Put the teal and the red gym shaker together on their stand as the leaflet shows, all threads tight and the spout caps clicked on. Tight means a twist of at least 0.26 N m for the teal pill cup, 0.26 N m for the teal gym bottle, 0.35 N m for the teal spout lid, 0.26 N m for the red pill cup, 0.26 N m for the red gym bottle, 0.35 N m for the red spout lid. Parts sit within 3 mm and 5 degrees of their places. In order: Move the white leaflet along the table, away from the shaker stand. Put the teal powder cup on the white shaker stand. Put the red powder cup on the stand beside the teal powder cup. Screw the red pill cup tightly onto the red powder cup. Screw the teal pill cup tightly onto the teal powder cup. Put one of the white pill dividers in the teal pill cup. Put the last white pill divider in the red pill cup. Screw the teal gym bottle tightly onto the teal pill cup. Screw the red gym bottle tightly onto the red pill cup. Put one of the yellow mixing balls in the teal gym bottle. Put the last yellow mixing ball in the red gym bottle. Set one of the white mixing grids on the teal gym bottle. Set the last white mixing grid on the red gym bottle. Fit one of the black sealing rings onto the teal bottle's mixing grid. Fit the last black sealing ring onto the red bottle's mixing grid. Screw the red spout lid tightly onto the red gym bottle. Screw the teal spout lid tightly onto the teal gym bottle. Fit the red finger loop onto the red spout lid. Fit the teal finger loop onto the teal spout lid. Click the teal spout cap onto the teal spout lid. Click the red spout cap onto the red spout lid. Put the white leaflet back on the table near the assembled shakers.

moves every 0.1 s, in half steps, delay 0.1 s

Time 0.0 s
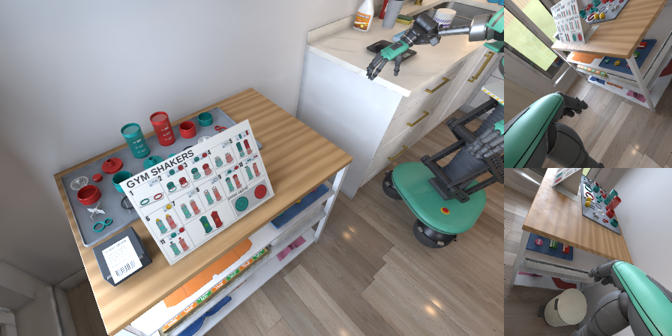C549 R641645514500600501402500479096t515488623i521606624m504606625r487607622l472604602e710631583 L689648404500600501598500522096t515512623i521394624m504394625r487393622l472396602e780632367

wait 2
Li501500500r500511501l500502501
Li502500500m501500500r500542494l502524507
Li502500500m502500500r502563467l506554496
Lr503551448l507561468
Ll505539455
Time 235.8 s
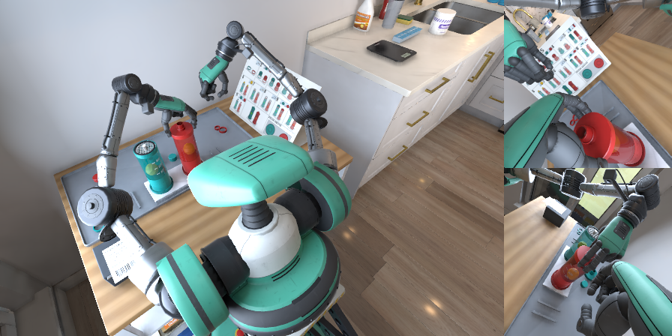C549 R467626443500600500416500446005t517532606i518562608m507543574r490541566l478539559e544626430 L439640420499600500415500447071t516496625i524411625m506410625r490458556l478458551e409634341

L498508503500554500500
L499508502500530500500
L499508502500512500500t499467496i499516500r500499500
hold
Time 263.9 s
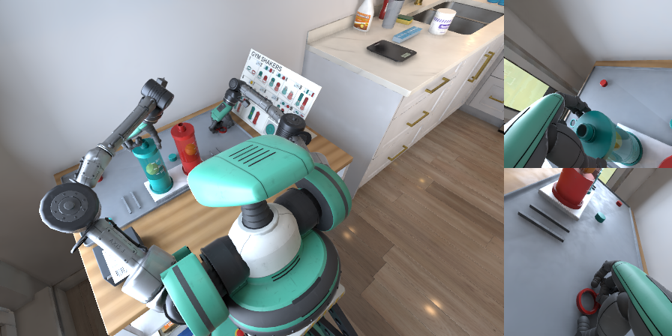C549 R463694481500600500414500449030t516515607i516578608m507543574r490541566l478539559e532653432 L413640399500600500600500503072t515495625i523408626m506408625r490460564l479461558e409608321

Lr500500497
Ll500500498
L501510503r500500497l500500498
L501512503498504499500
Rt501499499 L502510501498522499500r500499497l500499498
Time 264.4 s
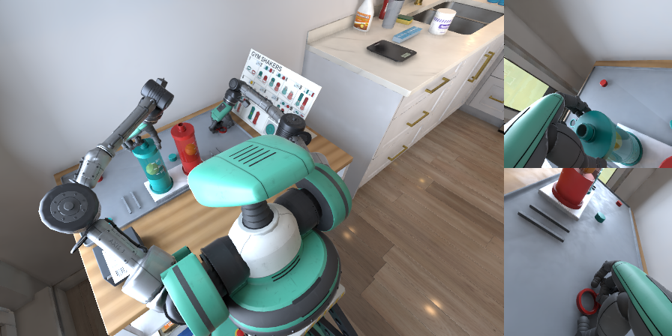C549 R463694481500600500414500449030t515515607i516578608m507543574r490541566l478539559e532653432 L413640399500600501600500503072t515495625i524409626m506409625r490460561l479460555e409608321

L500508500500544500500
L500508500500572500500
Rt501499500 L500508500500594500500r499499498l500499498
L500508500500604500500
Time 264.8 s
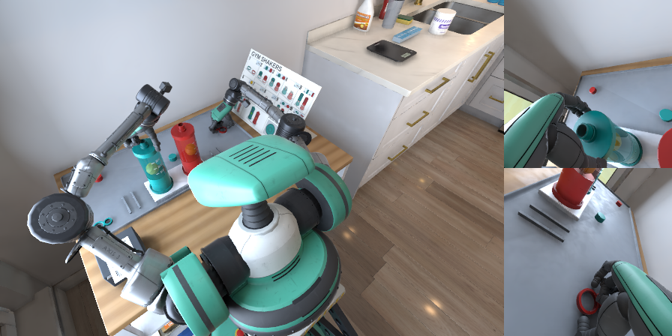C549 R463694481500600500414500449030t516516607i516578608m507543574r490541566l478539559e532653432 L413640399500600500596500472072t515495625i524409626m506409625r490459558l479459553e404611315

L500506500500606500500
Ri499500500 L500506500502606501500r500498499
L500508500502606501500
Rt501500500 L498508499500604500500
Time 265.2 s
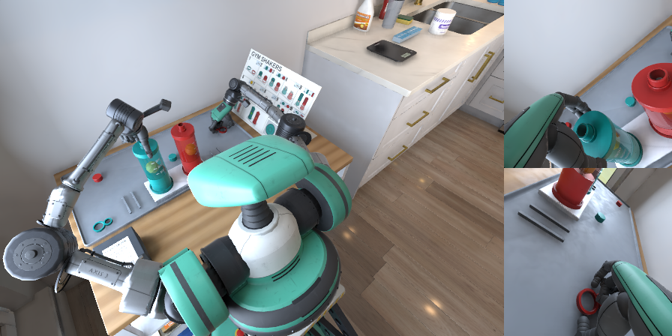C549 R463694481500600500414500449030t516515607i516578608m507543574r490541566l478539559e532653432 L413640399500600499549500413072t515495625i524409626m506409625r490458556l478458551e395621303

L497508501501604498500
Ri499501500 L499508502503606499500
L497508501503606499500
L499508502500606500500
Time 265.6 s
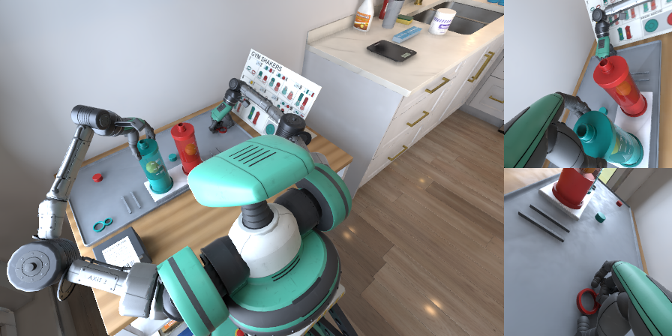C549 R463694481500600500414500449030t516515607i516578608m507543574r490541566l478539559e532653432 L413641399499600499474499404072t515495625i524409626m506409625r490457556l478458551e391631303

L499508502500606500500
Rt501500499 L499508502501606498500
L499508502501602498500
L501508503501584498500
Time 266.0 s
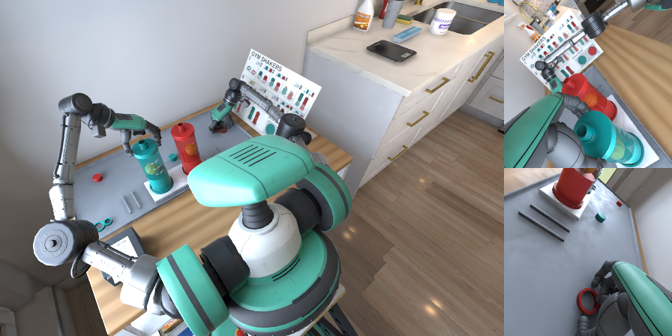C549 R463694481500600500414500449030t516516607i516578607m507543574r490541566l478539559e532653432 L412641399499600500413499450072t515495625i524409626m506409625r490457556l478458551e394634318

L502508501498562499500
Rt501499500 L500508500498534499500
hold
hold
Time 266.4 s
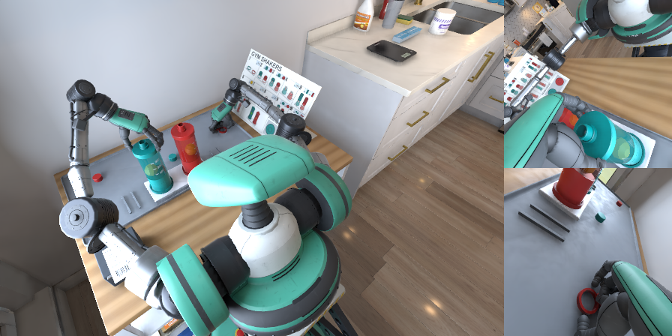C549 R463695481500600500414500449030t516516607i516579607m507543574r490541566l478539559e532653432 L413641399499600500400500494072t515496625i523410626m506410625r490457556l478458551e401633331

Ri499500500 L500500500t501476499i499511500m500512499
Rt500499500 Lt500492500i500504500m500504500e500492500
L500500500t500501500i500499500m500499500
L500498500t500501500i500499500m500499500
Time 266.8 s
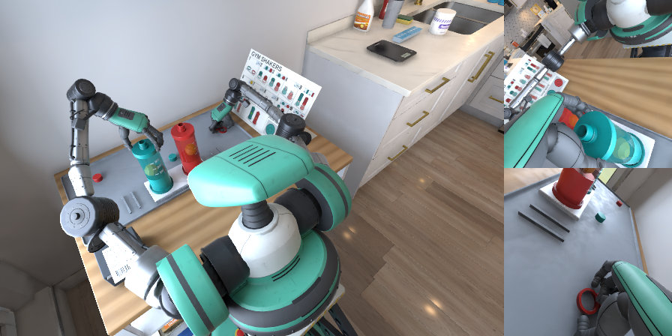C549 R463695481500600500414500449030t516516607i516578607m507543574r490541566l478539559e532653432 L413641399499600500400499495072t515497625i523409626m506409625r490457556l478458551e401632331

Lt500501500i500498500m500498500
Rt500499500 L500498500501498498500t500501500i500498500m500498500
Ri500500501 L500498500500480500500t500505500i500494500m500493500r500501501l500501501
L500500500500458500500t500506500i500494500r500501502e474504459
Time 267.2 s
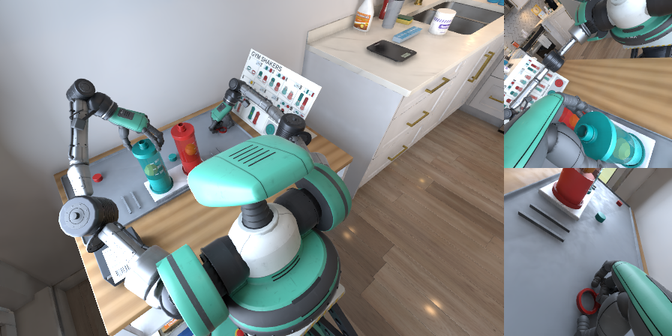C549 R463695481500600500414500449030t516516607i516578607m507543574r490541566l478539559e532653432 L413640399500600500400500494077t515499624i524407626m506407625r490457556l478458551e401632330

Rt500498500 L498500499500434500500r500502506l501502505
L498500499500414500500r500501504l501501504
L500500500501404498500t500501500r500501507e466504413
L503500499501402498500l500500502
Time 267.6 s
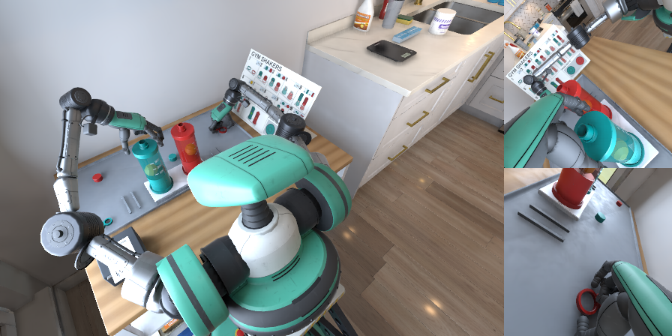C549 R463694481500600500414500449030t516515607i516578608m507543574r490541566l478539559e532653432 L412640399499600500413499450089t515505624i524401626m506401625r490459560l479461555e395633318

Rt499499500 L503498499501404498500r500501504
L502500501501404498500r500500502l500500502e496480445
Ri499501500 L502500501500404500500l500500502
L502498501500404500500r500500501
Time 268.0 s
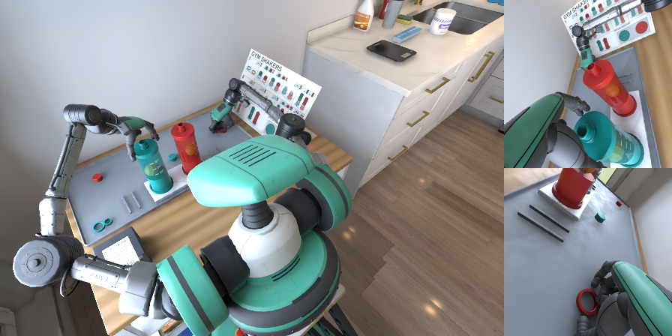C549 R463694481500600500414500449030t516515607i516578608m507543574r490541566l478539559e532652432 L413640399500600500469500405090t515506624i524401626m506401625r490460565l478461557e391631303

L502500501500404500500l500500502e512464496
L501500503500406500500i500500499
L501500503500422500500l501500501
Rt500500499 L502498501500444500500
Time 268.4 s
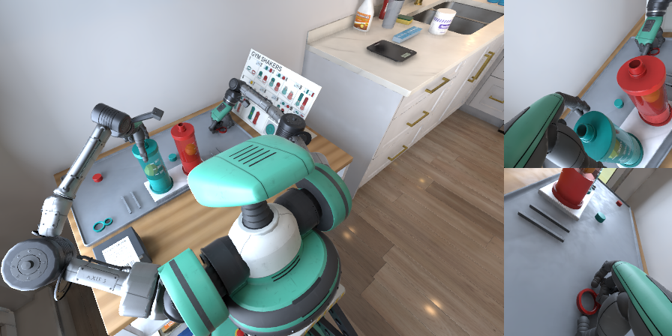C549 R463694481500600500414500449030t516515607i516578608m507543574r490541566l478539559e532653432 L413640399500600500531500405090t515506624i524401626m506401625r490460566l478461559e393624302

L502498501500470500500
Le505490503
hold
Rt500499500 L500500500
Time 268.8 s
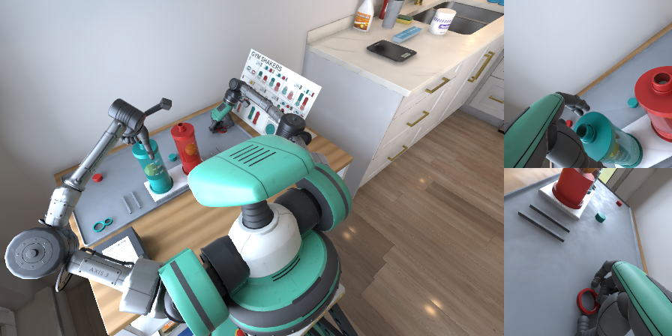C549 R463695481500600500414500449030t516516607i516579607m507543574r490541566l478539559e532653432 L413640399500600501562500421090t515506624i524401625m506401625r490460566l479461560e395620304

hold
hold
L499502502
hold
hold
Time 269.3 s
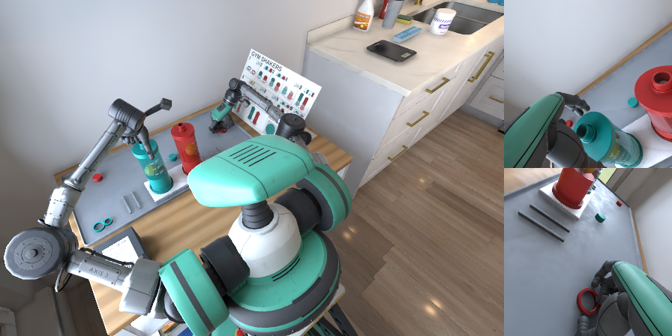C549 R463694481500600500414500449030t516516607i516578607m507543574r490541566l478539559e532653432 L413640399500600500561500421090t515506624i524401625m506401625r490460566l479461560e396620304

hold
Lt500495500i500507500m500505500
Lt500489500i500513500m500511500
Lt500489500i500513500m500512500
Lt500490500i500506500m500511500
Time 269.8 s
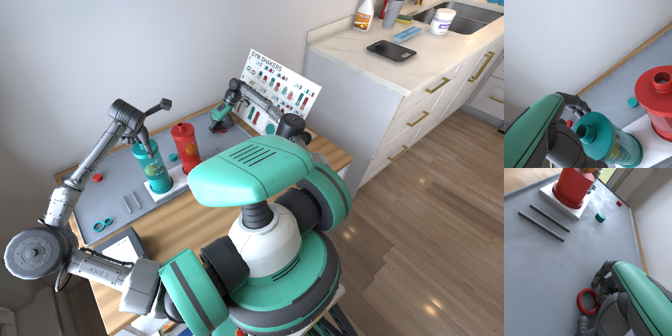C549 R463694481500600500414500449030t516516607i516578607m507543574r490541566l478539559e532653432 L413640399500600500561500421079t515500625i524408625m506406625r490460566l479461560e395620304

L500502500t500495501m500501500r500500499
L500508500t501481500i499509500m500505499r500500497l500500498
Rt501499500 L500514500t501469498i499515500m500511498
L500516500t502467497i499517500m500514498r500500497l501500497
